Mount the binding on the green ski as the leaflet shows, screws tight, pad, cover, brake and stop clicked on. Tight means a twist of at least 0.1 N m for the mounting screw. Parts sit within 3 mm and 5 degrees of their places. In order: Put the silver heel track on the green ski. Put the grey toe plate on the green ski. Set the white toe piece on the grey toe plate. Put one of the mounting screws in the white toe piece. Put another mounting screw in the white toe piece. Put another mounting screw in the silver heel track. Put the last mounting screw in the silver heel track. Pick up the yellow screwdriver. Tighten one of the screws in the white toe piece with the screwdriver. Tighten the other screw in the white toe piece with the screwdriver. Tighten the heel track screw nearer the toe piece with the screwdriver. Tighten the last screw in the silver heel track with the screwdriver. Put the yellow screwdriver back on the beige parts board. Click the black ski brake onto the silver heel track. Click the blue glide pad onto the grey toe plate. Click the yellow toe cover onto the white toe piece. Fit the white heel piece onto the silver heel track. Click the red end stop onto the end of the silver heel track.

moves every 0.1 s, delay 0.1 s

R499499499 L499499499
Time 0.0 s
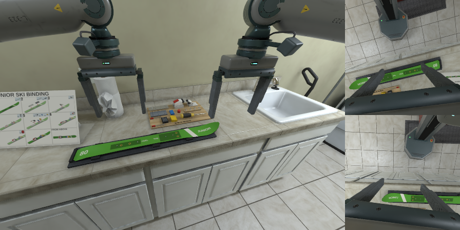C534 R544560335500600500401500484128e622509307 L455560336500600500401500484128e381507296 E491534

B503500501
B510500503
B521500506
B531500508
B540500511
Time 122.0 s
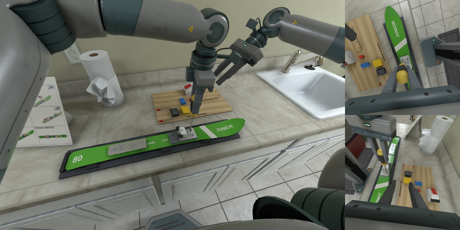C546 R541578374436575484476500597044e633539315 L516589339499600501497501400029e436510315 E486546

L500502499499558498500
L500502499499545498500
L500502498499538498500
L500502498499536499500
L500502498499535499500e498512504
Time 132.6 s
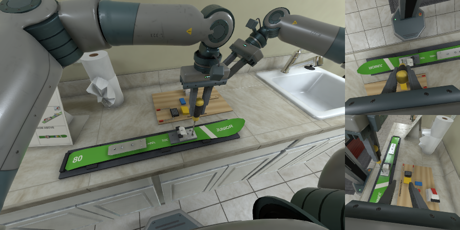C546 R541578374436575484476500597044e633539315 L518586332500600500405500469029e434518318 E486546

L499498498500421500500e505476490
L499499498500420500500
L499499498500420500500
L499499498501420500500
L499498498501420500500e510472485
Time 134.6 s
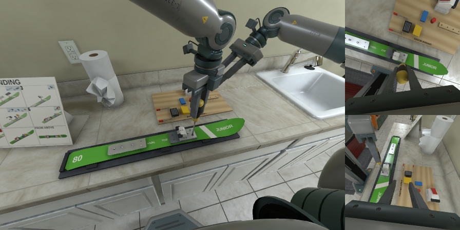C546 R541578374436575484476500597044e633539316 L518588332500600501581500559029e447485299 E486546

L497501499499581500500
L498501499500581501500
L498501499500581501500e486534522
L498501499500581501500
L497501499499581501500
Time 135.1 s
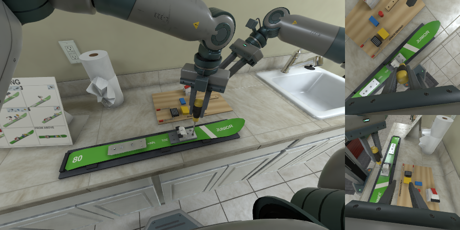C546 R541578374436575484476500597044e633539315 L518588332500600501589501454029e439498308 E486546

L497501499499582501500
L497501499499582501500e492533516
L498501499499581501500
L498501499499580501500e497524511
L498501499500576501500
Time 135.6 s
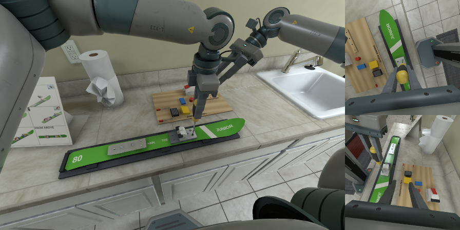C546 R541578374436575484476500597044e633539315 L518587332500600501496501400029e434509315 E486546

L498501499500573501500e499519508
L498501499500572501500
L498501499499574501500
L499501499499576501500
L499501499500577501500e502523508
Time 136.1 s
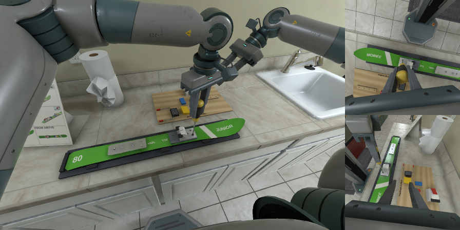C546 R541578374436575484476500597044e633539315 L518588332501600501412501452029e433517318 E486546

L498501499500577501500
L498501498500577501500
L498501498500564501500
L498501499500542501500
L498501499
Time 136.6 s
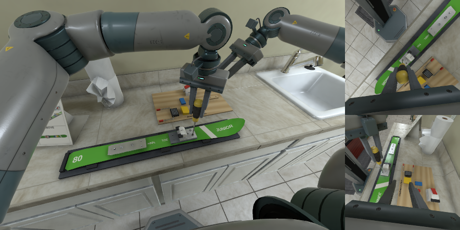C546 R541578374436575484476500597044e633539315 L518588332501600501414501551029e433525320 E486546

hold
hold
hold
L498499499500501501500
L498496499500498501500
L498495499500478501500
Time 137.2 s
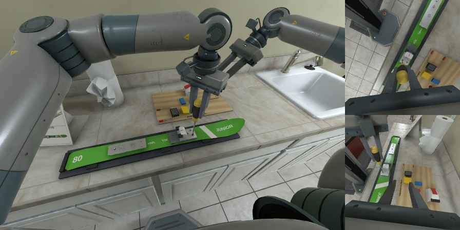C546 R541578374436575484476500597044e633539315 L518588332501600500424501565029e433527321 E486546

L498494499500454501500
L498495498500436501500e503480494
L499496498500428500500e502478493
L499497498500425499500
L499498499500424499500
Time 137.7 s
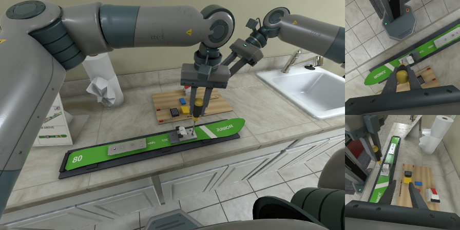C546 R541578374436575484476500597044e633539315 L518586332500600500400500501029e434521319 E486546

L499499499500423499500
L498499499500422500500
L499498499500421500500e505475490
L499499498500420500500
L499498498501420500500
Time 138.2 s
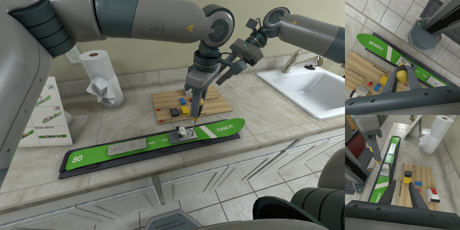C546 R541578374436575484476500597044e633539315 L517586332500600500453500412029e434512316 E486546

L499499498501420500500
L499498498501420500500e510472485
L499499498500420499500
L499498498500420499500
L499499498500420499500e516471481
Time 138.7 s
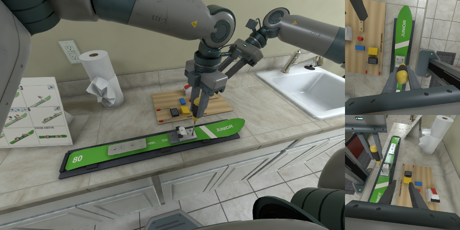C546 R541578374436575484476500597044e633539315 L517587332500600500559500419029e437501310 E486546

L499499498500420500500
L500499499500420500500
L500498499501420500500
L500498499501420500500
L499501499500423500500
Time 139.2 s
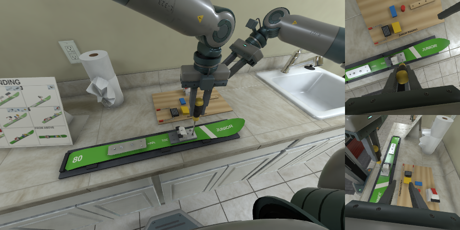C546 R541578374436575484476500597044e633539315 L518587332500600500600500507029e444488301 E486546

L499504499500428500500
L499506499500446500500e517493490
L499504499500489500500e500508507
L498502498500533501500e485521521
L498501498500564501500
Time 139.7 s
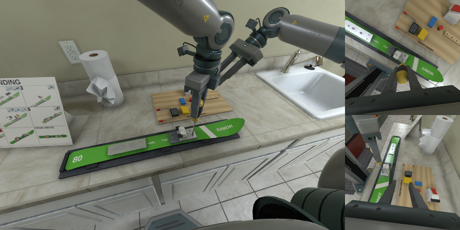C546 R541578374436575484476500597044e633539316 L518588332500600500563500578029e451481295 E486546

L497501499500576501500
L497501499499580501500
L497501499499581501500
L497501499499581501500
L497501499499581501500e485535523
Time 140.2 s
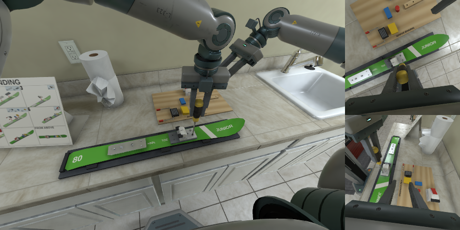C546 R541578374436575484476500597044e633539316 L518588332500600501599501485029e442492305 E486546

L497501499499581501500
L498501499499582501500
L498501499500582501500
L498501499499582501500e493533516
L497501499499581501500
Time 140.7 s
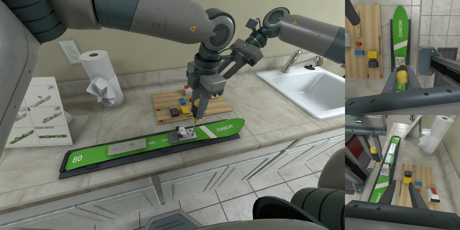C546 R541578374436575484476500597044e633539315 L518588332500600501529501404029e436505312 E486546

L498501499499580501500e495527512
L498501499499576501500e497521509
L498501499499572501500
L498501499500572501500
L498501499500574501500e500523509
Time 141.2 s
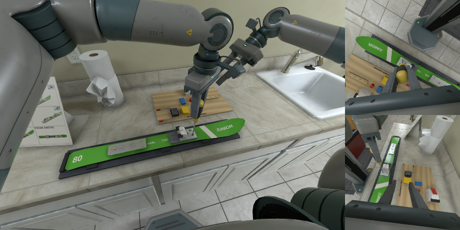C546 R541578374436575484476500597044e633539315 L518588332500600501438501421029e434514316 E486546

L498501499500576501500
L498501499499577501500
L499501499500577501500
L499501499500577502500
L499501498500565501500
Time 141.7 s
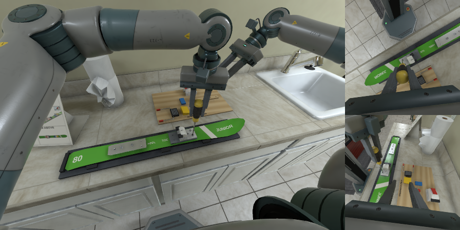C546 R541578374436575484476500597044e633539315 L518588332501600501403501523029e433522320 E486546

L498501499500542501500
hold
hold
L498501499500503501500
hold
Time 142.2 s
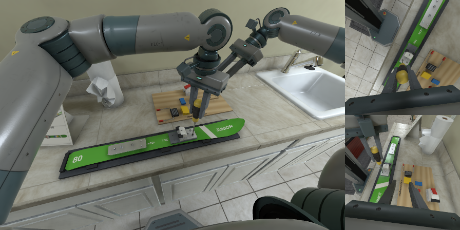C546 R541578374436575484476500597044e633539315 L518588332501600501423500564029e433527321 E486546

hold
L498499499
L498496499500497501500e502497499
L498495499500478501500e501491497
L498494499500454500500e501484495
L498495498500436500500e502480494
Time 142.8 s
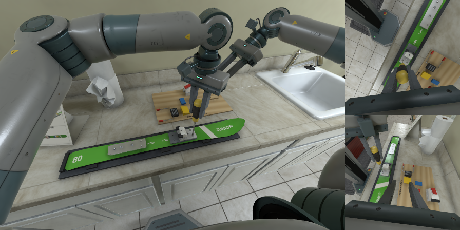C546 R541578374436575484476500597044e633539315 L518588332501600500421500561029e433526320 E486546

L499496498500427500500
L499497498500425499500
L498498499500424500500
L499499499500423499500
L499499499500422499500e504477491
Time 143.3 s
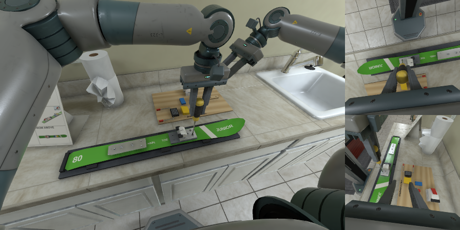C546 R541578374436575484476500597044e633539315 L518586332500600501405500469029e434517318 E486546

L499499499500421499500
L499498498500420500500
L499499498500420500500
L499498498501420500500
L499499498501420500500e510472485
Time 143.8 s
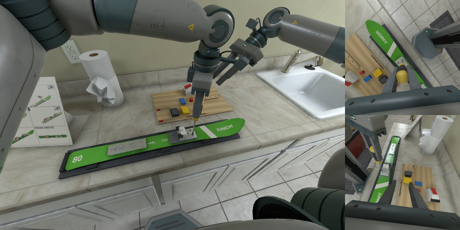C546 R541578374436575484476500597044e633539315 L518587332500600500474500403029e435507314 E486546

L499498498501420500500
L499499498500420499500
L499498498500420499500e516471481
L499499498500420499500
L499498499500420500500
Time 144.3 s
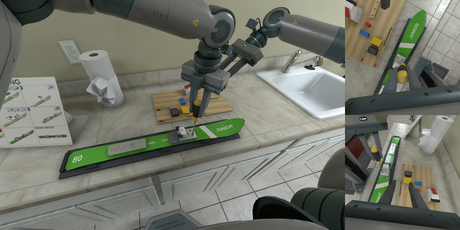C546 R541578374436575484476500597044e633539315 L517587332500600500583500444029e439496307 E486546

L500499499500420500500
L500498499500420500500
L500501499500424500500
L499503499501429500500
L499506499500446500500e518492489
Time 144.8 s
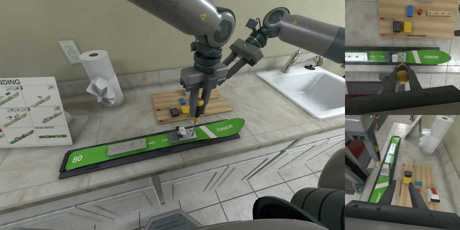C546 R541578374436575484476500597044e633539315 L518587332500600500592500540029e448484297 E486546

L499504499501489500500e501507506
L498502498500532501500
L498501499500564501500
L497501499499576501500
L497501499499580500500
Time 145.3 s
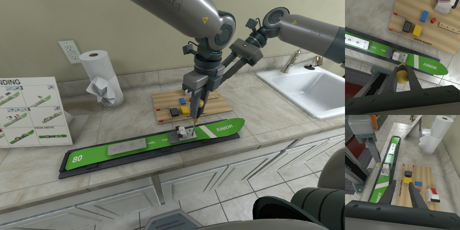C546 R541578374436575484476500597044e633539316 L518588332500600501581500558029e448484298 E486546

L497501499499581500500
L497501499500581501500e483535525
L498501499500581501500
L498501499500581501500
L498501499499581501500e490534520
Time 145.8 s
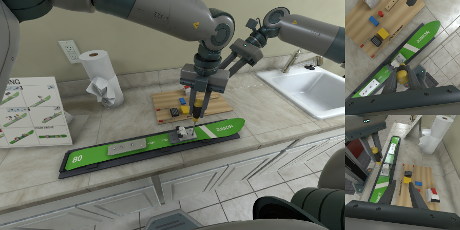C546 R541578374436575484476500597044e633539315 L518588332500600501593500464029e439497308 E486546

L498501500499582501500
L498501500499582501500
L498501499499582501500
L497501499500580500500e495529513
L497501499500576500500e497521509
